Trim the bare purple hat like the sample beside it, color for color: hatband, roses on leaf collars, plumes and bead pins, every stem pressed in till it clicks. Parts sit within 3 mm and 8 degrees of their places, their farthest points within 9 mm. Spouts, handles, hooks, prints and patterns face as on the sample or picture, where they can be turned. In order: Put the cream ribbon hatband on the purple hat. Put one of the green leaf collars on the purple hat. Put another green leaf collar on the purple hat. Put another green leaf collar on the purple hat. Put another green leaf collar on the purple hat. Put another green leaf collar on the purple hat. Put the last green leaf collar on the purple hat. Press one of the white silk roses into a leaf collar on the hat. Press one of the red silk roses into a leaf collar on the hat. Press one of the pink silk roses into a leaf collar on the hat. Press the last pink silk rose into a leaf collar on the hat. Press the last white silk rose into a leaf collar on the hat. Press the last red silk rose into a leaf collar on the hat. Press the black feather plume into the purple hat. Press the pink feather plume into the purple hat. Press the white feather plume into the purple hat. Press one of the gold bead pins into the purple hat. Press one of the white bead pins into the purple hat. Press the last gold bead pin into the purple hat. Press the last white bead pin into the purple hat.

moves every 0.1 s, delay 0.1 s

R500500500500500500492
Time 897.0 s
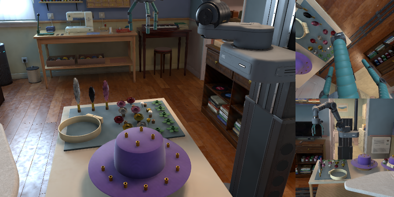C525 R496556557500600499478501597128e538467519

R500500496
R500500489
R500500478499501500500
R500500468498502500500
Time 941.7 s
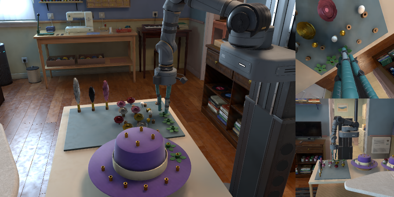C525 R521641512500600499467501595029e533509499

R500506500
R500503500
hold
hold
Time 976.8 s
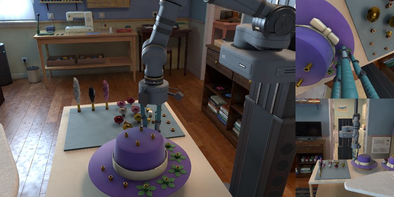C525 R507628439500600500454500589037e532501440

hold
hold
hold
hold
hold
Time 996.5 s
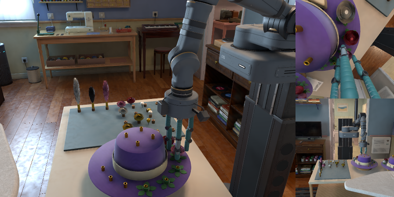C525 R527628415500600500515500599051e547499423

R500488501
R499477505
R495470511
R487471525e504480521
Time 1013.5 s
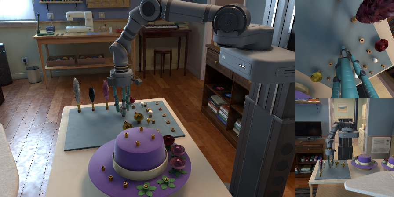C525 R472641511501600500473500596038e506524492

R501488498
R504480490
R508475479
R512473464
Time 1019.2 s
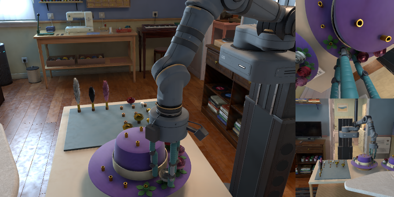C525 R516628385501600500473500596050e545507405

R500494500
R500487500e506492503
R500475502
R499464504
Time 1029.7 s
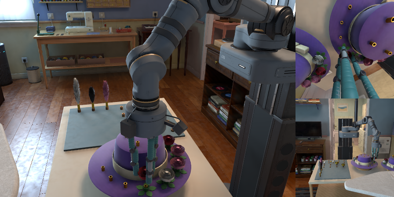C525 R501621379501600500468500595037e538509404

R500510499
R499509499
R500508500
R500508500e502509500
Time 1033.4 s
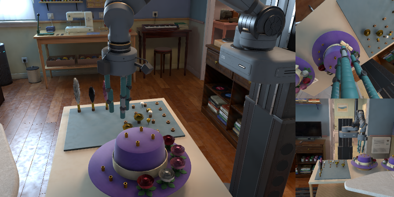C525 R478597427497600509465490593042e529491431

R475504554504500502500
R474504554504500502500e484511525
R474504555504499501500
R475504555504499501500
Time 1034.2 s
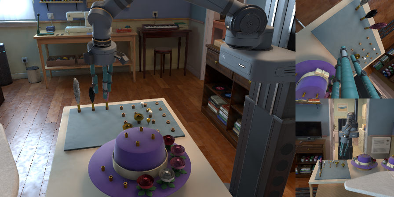C525 R456601475493598520464479591042e512499456

R474504555504499502500
R475504555504499502500
R475504554503499502500
R475505552503499502500e485522532
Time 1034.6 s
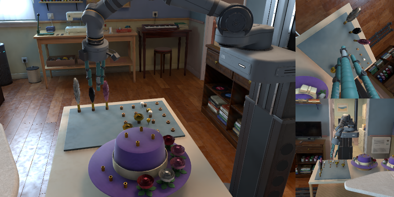C525 R444603499491596525463473589042e504505470

R478505546503499502500
R482505538503500502500
R485505531503500502500
R488508525502499502500
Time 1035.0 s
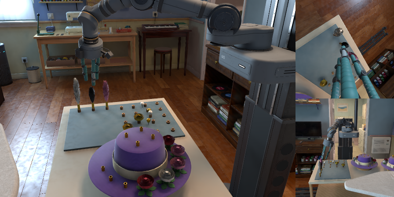C525 R435605520489595529463469587042e497514483

R492511514
R497511504
R500507499
hold
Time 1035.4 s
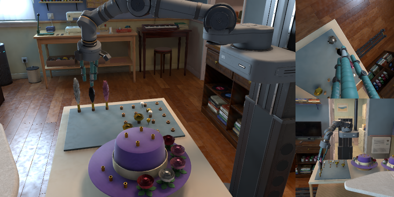C525 R431609527487594531462467587042e494519488

R500500500
hold
R500501500
R500505499
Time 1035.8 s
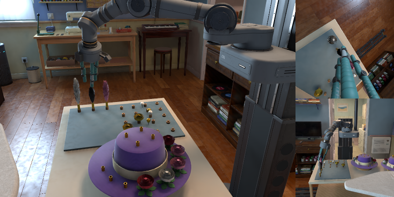C525 R432610526487594531462467586042e495520488

R500512498
R500523498
R500534500
R500538500
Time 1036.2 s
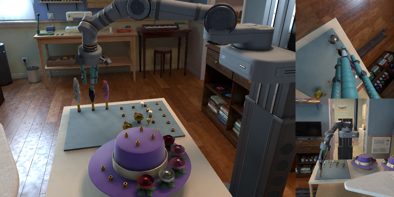C525 R432615526487594531462467586042e494523488

R499536500
R499526500
R500516500
R500508499
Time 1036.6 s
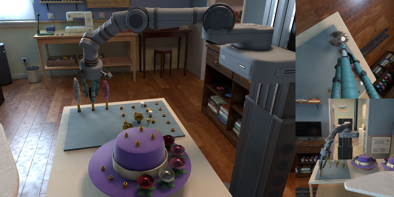C525 R432630526487594531462467586042e492534489

R499504500
hold
hold
R500500500500500500476
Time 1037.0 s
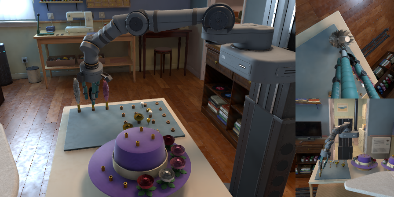C525 R432633526487594531463467586042e492536489

hold
hold
hold
hold
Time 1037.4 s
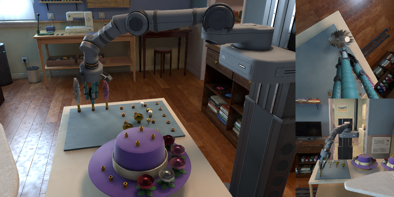C525 R432633526487594531463467586029e492536489

hold
hold
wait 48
R500494500
R501488498
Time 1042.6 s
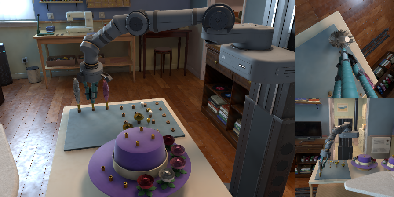C525 R432633526487594531463467586025e492536489

R505484488e505485487
R510482476
R514481461
R518482452
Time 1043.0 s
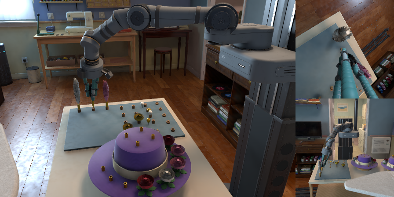C525 R433626521486594530462467587025e495530484

R520482448
R521482447
R520483447
R520484447500500499500
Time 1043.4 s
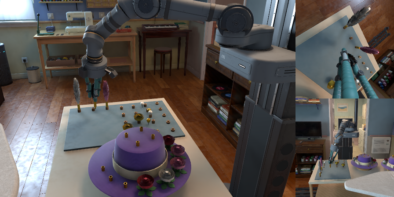C525 R442618499486594531462466586025e502518467

R520483446e521485462
R520483446e522486463
R520483446
R520484447
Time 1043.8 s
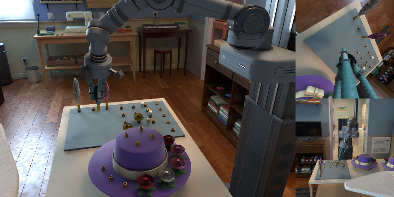C525 R451611475486594531462466586025e511510451

R520484448500500499500
R520483447500499499500
R520483447
R520483446
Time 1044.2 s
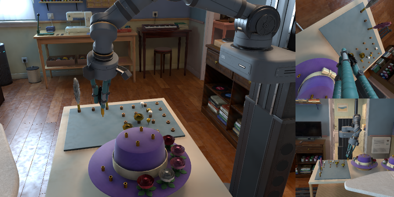C525 R459603452486594531462466586025e520503436

R519483447
R519484448
R519483447e518497472
R520484447e517501472
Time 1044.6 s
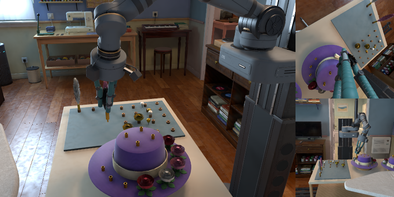C525 R468596429486594531461466586025e528498423

R520484447
R520485447500499500500
R519491448
R518498450
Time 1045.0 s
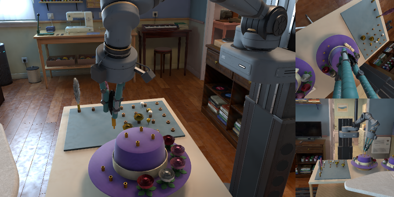C525 R477588405486594531461466585025e535498411

R515508458
R511516468
R508521478
R505525484
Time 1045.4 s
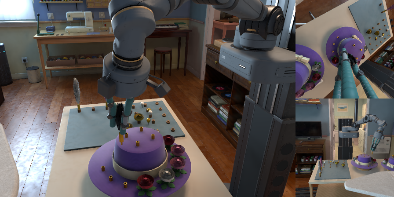C525 R484591387486594532461465585025e537505401

R503528488
R502529492
R501529495
R500528497
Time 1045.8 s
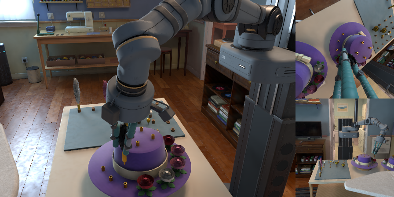C525 R486603382486594532461465585025e537514397

R500522499e500516498
R500515500e501511499
R500507500e502507500
Re500501500
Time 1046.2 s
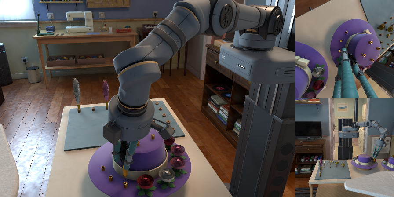C525 R486613381486594532461466585025e536521396

hold
hold
hold
hold
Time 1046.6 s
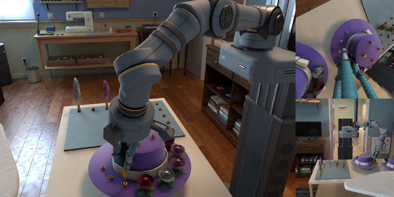C525 R486613381486594531460466585025e536521396

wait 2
R500504499499500500500
R500508498
R500509499
R499508499
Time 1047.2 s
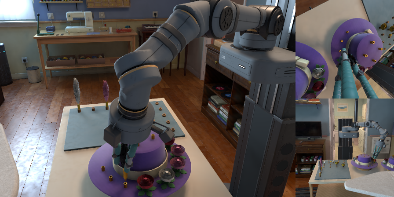C525 R487615381486594531461466586025e536522395

R500508500
R500507500
R500504500
hold
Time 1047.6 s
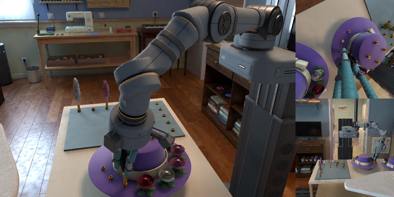C525 R486618381486594531461466586025e536525395

hold
R500505500
R500509500
R500510500
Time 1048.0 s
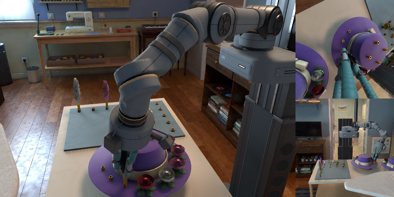C525 R486619381486594531460467586025e536526395

R500512499
R500513499
hold
hold
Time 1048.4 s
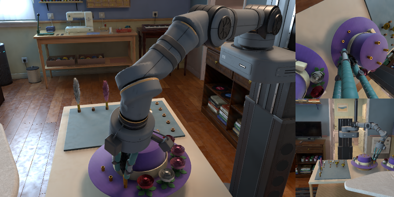C525 R486620381485594531461465585025e535527395

R500506499
R500501499498500499517
R500500499
hold
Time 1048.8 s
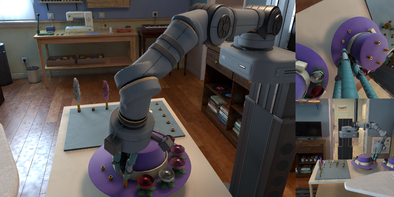C525 R486620381486594531460467586028e536526395

hold
hold
hold
R500495500
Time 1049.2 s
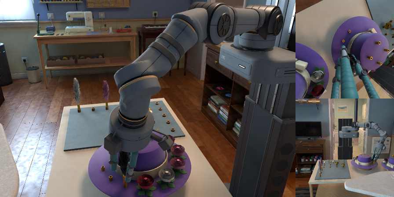C525 R486620381486594530460467586043e536525395

R501487500
R501474500
R500463501
R499452504e505469506
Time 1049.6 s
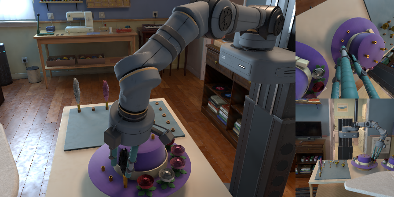C525 R487614380486595530460467586043e536521396

R499445507500500499500e504466509
R498442510498500499500e503463513
R497443516498501498500
R496445524496502497500
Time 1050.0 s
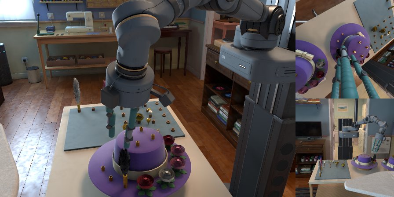C525 R486591383486595528460469586043e539505400

R493452532495502496500
R490467544493502495500
R488482553491502494500
R486497557490502493500
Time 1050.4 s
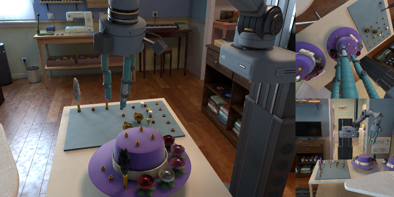C525 R483570396492598520461479589043e538489413

R486508557490502493500e484494542
R487514556490502493500
R488514555490502494500
R486513556490502495500
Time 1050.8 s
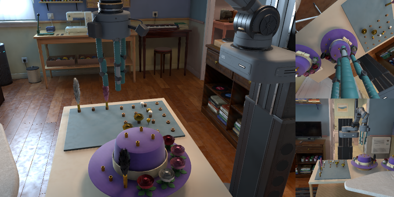C525 R477572421502600504462497592043e531484433

R486514558491503495500
R486514557492503497500
R486514556493502499500
R487513556494502501500e484513541
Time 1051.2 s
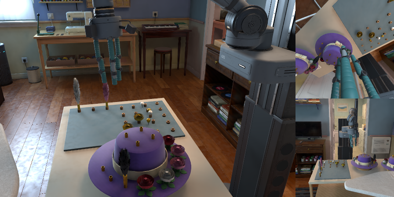C525 R471578446509599489466513593043e521486452

R486513557495502502500
R486513557496502504500
R485514557497503505500
R485514557498503507500
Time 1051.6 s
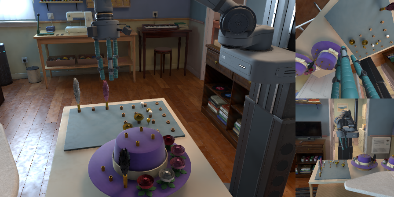C525 R464584471506598480468520593043e514491470

R485513557499503508500
R486513557499503508500
R485513557499503509500
R485514557499503509500e499518538
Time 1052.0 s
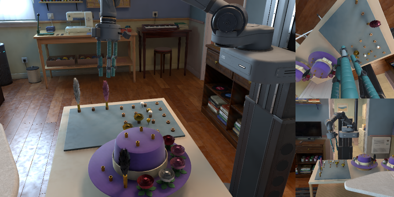C525 R458590496495597477470520593043e511497488

R485513555499503508500e497523538
R487512548499502507500
R489511540500502507500
R491512532500502506500
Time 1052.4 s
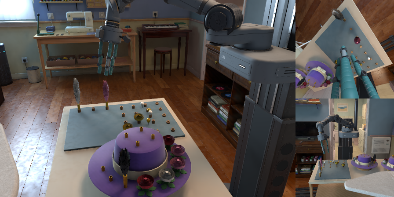C525 R451596520483595475471519594043e509505505

R493512525500502504500
R495513515500501503500
R498512505
R500507499
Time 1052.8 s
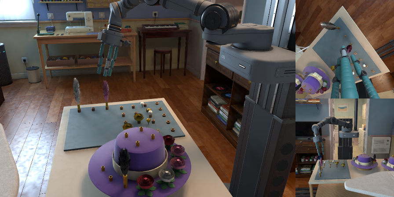C525 R448602531476594475472518594043e509511514

hold
R500500500
hold
R500501500
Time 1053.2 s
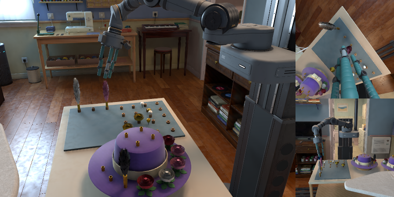C525 R448603531476594476472517595043e509512514

R501506499
R501514498499500499500
R500526499
R499537501
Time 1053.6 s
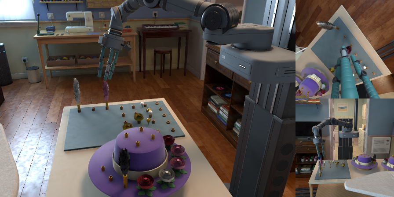C525 R449606530476594475472518594043e508514514

R500542501
R500539500
R500529500
R500519500
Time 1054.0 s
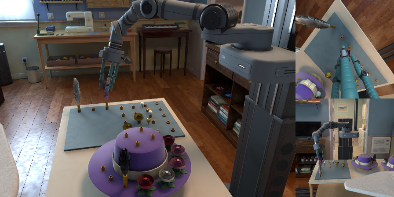C525 R449623530477594474473519594043e506526516

R500510500
hold
R500501500
R500501500500500500476
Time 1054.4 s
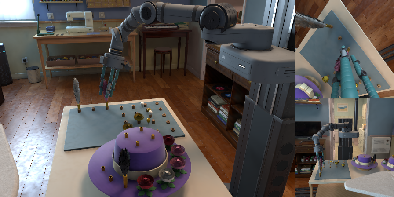C525 R449629531477594475473519594043e506529517

R500500500
hold
hold
hold
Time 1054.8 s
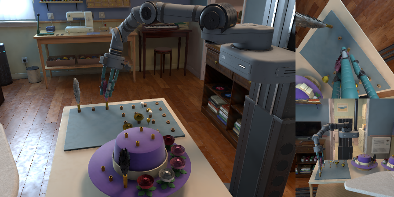C525 R449629531477594475473519594031e506529517

hold
hold
hold
R500494500500500500490
R500489498
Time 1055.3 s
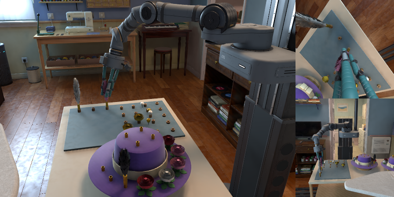C525 R449629531477594475473519594026e506529517

R503485486501496500500
R505484471502492499500e502484475
R507485456503489499500
R509487447503486499500
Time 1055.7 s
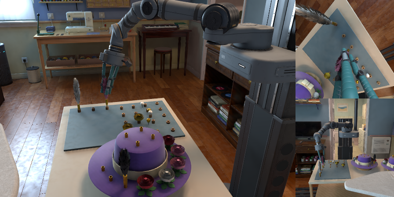C525 R450623525478594475467517593026e507524511

R511488443502485498500
R510487442501485498500
R510488441501484498500
R511488441501484498500
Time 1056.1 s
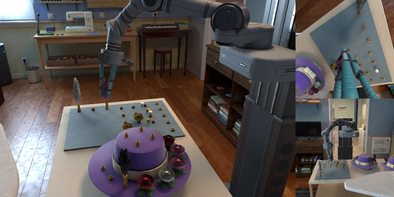C525 R454617500484595474448514584026e509514494

R511488441501484498500
R510488442501484499500e505488462
R510488441500484499500e504491463
R511488441500485498500e505491463
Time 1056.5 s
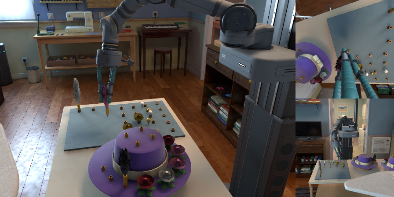C525 R459612474492596474429513569026e510507476

R510488441500485499500
R510489441499484499500
R510488442499484499500
R510488442499485499500
